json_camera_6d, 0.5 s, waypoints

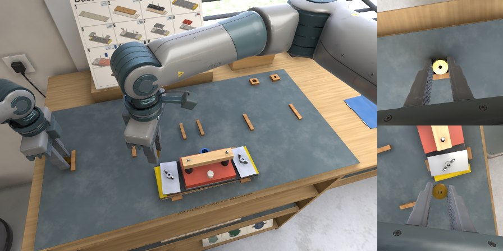R -85 69 569, -1 60 80, -17 79 -59, 26. L -369 104 674, 0 61 79, -26 -76 59, 27. Base. Camera 632, 0 -61 -79
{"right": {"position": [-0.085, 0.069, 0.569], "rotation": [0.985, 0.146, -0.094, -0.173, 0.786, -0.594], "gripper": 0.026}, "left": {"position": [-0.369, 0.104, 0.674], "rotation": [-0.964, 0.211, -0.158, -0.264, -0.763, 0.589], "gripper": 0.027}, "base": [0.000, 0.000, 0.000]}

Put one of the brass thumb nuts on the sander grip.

{"right": {"position": [0.063, 0.046, 0.563], "rotation": [0.999, -0.036, 0.029, 0.046, 0.793, -0.608], "gripper": 0.015}, "left": {"position": [-0.369, 0.104, 0.674], "rotation": [-0.964, 0.212, -0.158, -0.264, -0.765, 0.587], "gripper": 0.015}, "base": [0.000, 0.000, 0.000]}
